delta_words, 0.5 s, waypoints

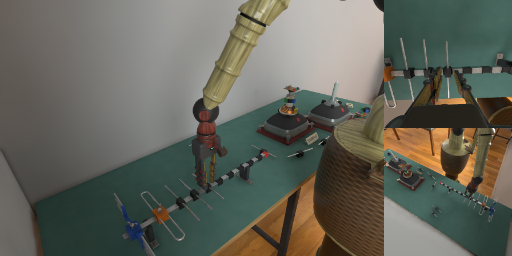R 27 562 653, -1 100 0, 80 1 61, 34. Base. Camera 1432, -2 47 88, 100 5 0

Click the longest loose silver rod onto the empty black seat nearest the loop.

R right 50 up 25 away 29 ccw 8 B500500500
